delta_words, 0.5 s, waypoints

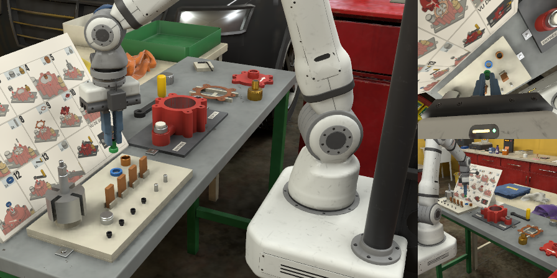R -190 469 957, -1 100 -1, 85 1 52, 10. Camera 558, 1 44 90, 100 -1 0

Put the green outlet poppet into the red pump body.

R right 83 up 20 away 184 tipaway 1 ccw 1 close 10
